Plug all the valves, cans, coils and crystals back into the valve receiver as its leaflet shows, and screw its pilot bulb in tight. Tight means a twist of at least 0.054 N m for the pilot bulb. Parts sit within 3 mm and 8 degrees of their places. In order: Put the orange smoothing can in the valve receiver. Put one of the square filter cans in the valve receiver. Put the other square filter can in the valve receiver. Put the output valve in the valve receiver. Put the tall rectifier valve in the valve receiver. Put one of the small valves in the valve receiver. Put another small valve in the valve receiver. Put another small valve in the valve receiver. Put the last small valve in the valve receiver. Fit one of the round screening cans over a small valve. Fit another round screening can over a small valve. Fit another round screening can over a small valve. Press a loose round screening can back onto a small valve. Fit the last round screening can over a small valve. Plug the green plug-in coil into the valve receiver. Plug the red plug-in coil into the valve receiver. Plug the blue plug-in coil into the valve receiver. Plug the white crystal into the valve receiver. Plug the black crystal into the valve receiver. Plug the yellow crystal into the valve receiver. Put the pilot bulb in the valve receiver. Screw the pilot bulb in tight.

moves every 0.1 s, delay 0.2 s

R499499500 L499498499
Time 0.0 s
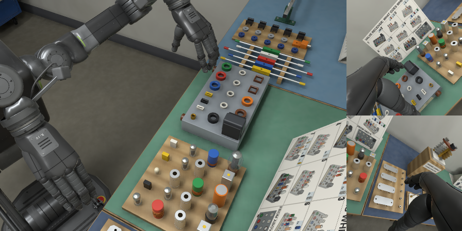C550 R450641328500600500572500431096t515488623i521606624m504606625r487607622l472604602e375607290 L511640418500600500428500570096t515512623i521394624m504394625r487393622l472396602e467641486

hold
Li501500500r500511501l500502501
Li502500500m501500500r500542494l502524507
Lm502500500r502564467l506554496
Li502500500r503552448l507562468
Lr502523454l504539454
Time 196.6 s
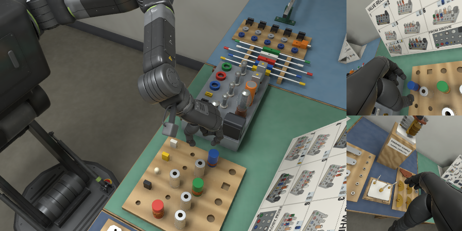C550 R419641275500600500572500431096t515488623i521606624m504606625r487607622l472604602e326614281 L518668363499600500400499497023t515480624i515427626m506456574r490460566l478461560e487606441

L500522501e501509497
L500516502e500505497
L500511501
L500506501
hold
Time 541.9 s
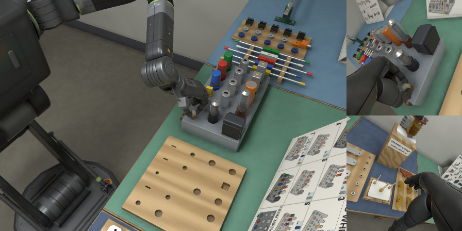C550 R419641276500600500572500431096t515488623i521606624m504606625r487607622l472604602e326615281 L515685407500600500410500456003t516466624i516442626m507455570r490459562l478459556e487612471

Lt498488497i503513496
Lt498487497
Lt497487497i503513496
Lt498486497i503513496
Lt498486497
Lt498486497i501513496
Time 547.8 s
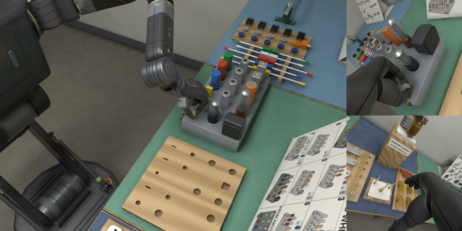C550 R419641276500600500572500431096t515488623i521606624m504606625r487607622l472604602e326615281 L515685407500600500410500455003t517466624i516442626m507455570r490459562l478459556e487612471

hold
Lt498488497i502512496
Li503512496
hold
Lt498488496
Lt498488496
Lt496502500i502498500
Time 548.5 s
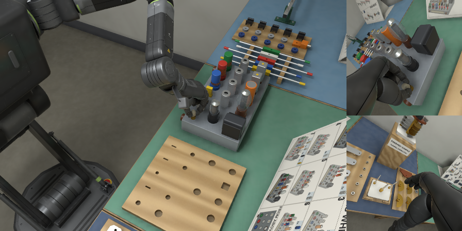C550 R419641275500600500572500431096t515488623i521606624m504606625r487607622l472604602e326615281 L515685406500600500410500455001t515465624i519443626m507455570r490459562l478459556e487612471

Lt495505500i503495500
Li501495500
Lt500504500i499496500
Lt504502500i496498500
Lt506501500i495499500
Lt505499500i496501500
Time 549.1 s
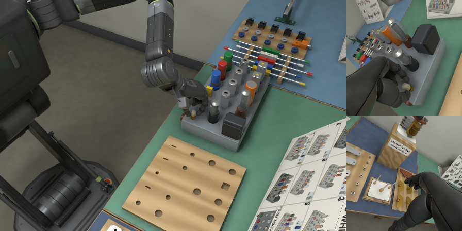C550 R419641276500600500572500431096t515488623i521606624m504606625r487607622l472604602e326615281 L515686407500600500410500455009t511470624i520437626m507455570r490459562l478459556e487612471

Lt502495499i498506499
Lt501489498i501512498
Lt501486497i502514497
Lt498488497i502513497
hold
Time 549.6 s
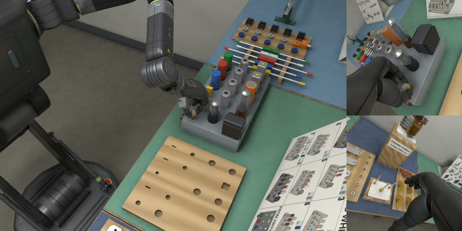C550 R419641276500600500572500431096t515488623i521606624m504606625r487607622l472604602e326615281 L515686407500600500410500455004t516467624i516441626m507455570r490459562l478459556e487612471

hold
Li502512496
hold
Lt498488496
hold
Li502512495
hold
Lt499501500i501499500
Lt498504500i501496500
Lt498505500i501495500
Lt499504500i499496500
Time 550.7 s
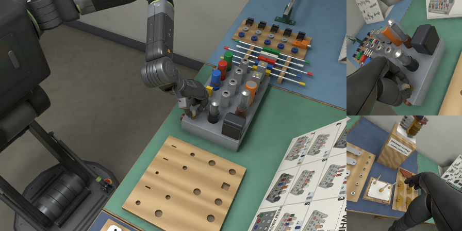C550 R419641275500600500572500431096t515488623i521606624m504606625r487607622l472604602e326615281 L515685406500600500410500455005t514467624i518441626m507455570r490459562l478459556e487612471

Lt501502500i498498500
Lt503501500i497499500
hold
Lt502497499i499503499
Lt501491498i500509498
Lt501486497i501514497
Lt498487497i502514497
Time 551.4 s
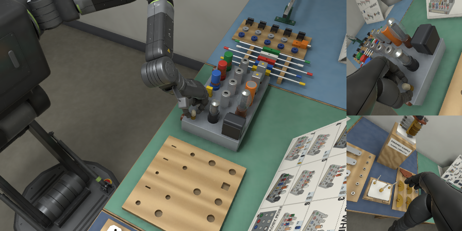C550 R419641276500600500572500431096t515488623i521606624m504606625r487607622l472604602e326615281 L515686407500600500410500455008t516470624i516438625m507455570r490459562l478459556e487612471

hold
Lt498489497
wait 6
Lt499500500i501500500
Lt500503500i501497500
Lt499505500i501495500
Lt500504500
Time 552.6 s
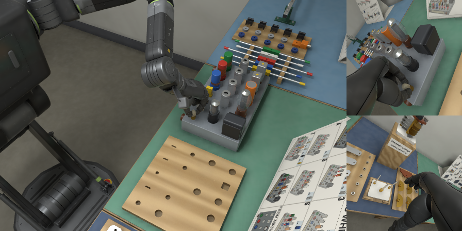C550 R419641276500600500572500431096t515488623i521606624m504606625r487607622l472604602e326615281 L515685407500600500410500455004t515467624i516441626m507455570r490459562l478459556e487612471

Li499498500
L500498501t501501500
Lt502500500i498500500
Lt501498500i499502500
Lt501493499i500507499
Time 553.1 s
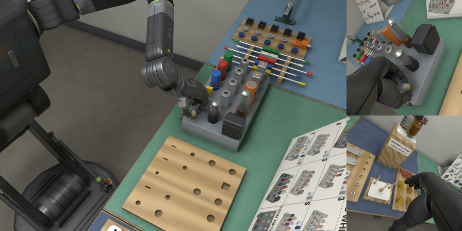C550 R419641276500600500572500431096t515488623i521606624m504606625r487607622l472604602e326615281 L515685407500600500410500456010t515471624i516437626m507455570r490459562l478459556e487612471

Lt501488498i502513497
Lt501486497i502514496
Lt498488497i502513496
Lt498489497
hold
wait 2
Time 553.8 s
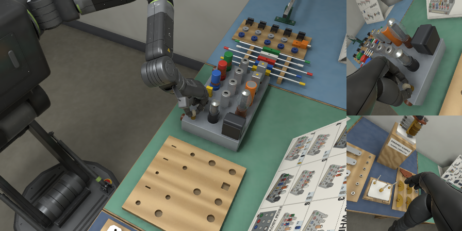C550 R419641276500600500572500431096t515488623i521606624m504606625r487607622l472604602e326615281 L515685407500600500410500455003t516466624i516441626m507455570r490459562l478459556e487612471

hold
hold
hold
hold
Lt501491497i502509497
Lt500499499i501501499
Lt500505500i501496500
Li500496500
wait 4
Lm500500501r500500501l500501501
Li499499500m500501504r500501503l500500502
Lt500499501l500500502
Lt500496501i500505500m500501503r500501503l501501503
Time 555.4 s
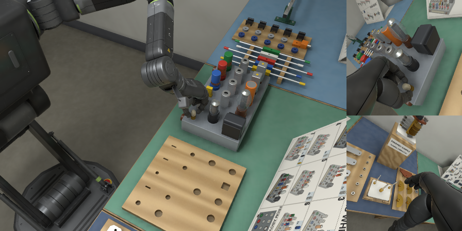C550 R419641276500600500572500431096t515488623i521606624m504606625r487607622l472604602e326615281 L515685407500600500410500456010t515471624i516437626m507455570r490459563l478460556e487612471

Li500506500
Lt500494500i501507500
Lt499493499i500503499
Lt500495498i501505498
Lt501489496i502511496m500500498r500500498l500500498
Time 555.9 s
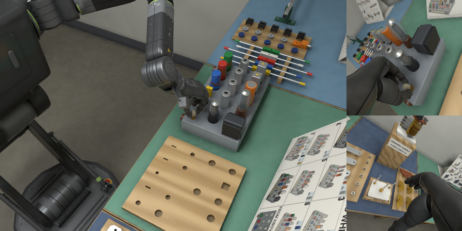C550 R419641276500600500572500431096t515488623i521606624m504606625r487607622l472604602e326615281 L515685407500600500410500455003t515467625i516441626m507456574r490460566l479461560e487612471

Lt502484494i503518493m500500497r500500497
Lt502482494i503519493l501500497
Lm500500497r500500497
Lm500500497r500500497l501500497
Lm500500497
Lm500500497r500500497l500500498
Lm500500497r500500497l500500498
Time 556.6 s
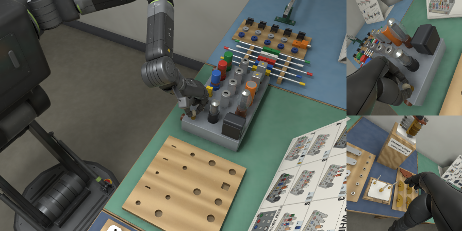C550 R419641276500600500572500431096t515488623i521606624m504606625r487607622l472604602e326615281 L515685407500600500410500455002t515466624i516442626m507456569r490460562l480461556e487612471

hold
Lm500500497r500499498l500499498
hold
hold
Lm500499498r500499499l500499499
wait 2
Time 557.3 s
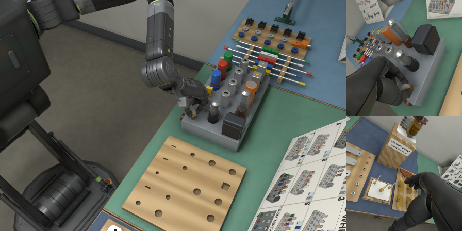C550 R419641276500600500572500431096t515488623i521606624m504606625r487607622l472604602e326615281 L515685407500600500410500456003t515466624i516442626m507455563r490459557l479459552e487612471

Lr499499499l500499499
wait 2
Lt501488496i502512496m500500501r500501501l500501501
Lt500502500i500498500m500500502r501501502l500501502
Lt500505500i500495500m500500503r500501503
Lr500500503l501500502
Lt501503500m500500502l501500502
Li499499500m500501502r500500502
Lt501499500i499501500
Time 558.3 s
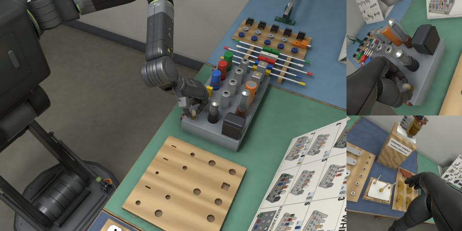C550 R419641276500600500572500431096t515488623i521606624m504606625r487607622l472604602e326615281 L515685407500600500410500456010t516471624i516437626m507455566r490459560l479459554e487612471

Lt501494499i501506499m500500502r500500502l500500501
Lt501485497i502515497
Lt501479494i503521494
Lt496481494i503520493l500501501
Lt497481494i504520492
Lm500500501
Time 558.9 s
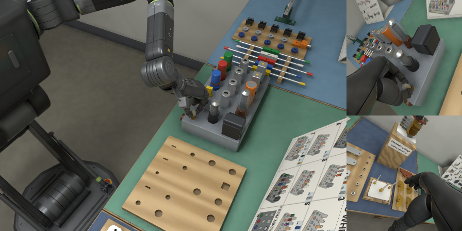C550 R419641276500600500572500431096t515488623i521606624m504606625r487607622l472604602e326615281 L515685407500600500410500456002t516466624i516442626m507455568r490459562l479459555e487612471

Lt499480494
Lt499480494i500519492r500500501
Lt501480494
Lt502480494
Li503516494
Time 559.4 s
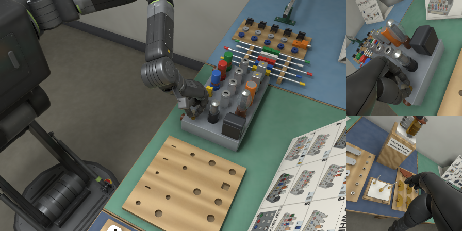C550 R419641275500600500572500431096t515488623i521606624m504606625r487607622l472604602e326615281 L515685405500600499410500456000t512464625i517446625m507455569r490459563l478460556e487612470

hold
Lt492498500i506500501
Lt489502500i505492503
Lt488503499i505491502
Lt495503499i502492501
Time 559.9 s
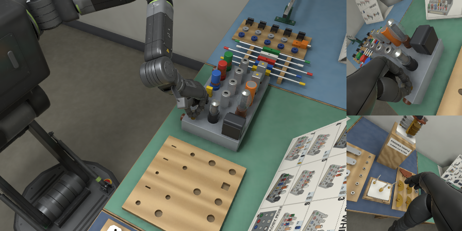C550 R419641275500600500572500431096t515488623i521606624m504606625r487607622l472604602e326615281 L515685406500600500410500456000t509464626i524450625m507455569r490459563l478460556e487612471

Lt504505500i496493500
L499499500t510506500i491493500
Lt512505500i490495500
Lt508499499i493501499
Lt504490498i498511498
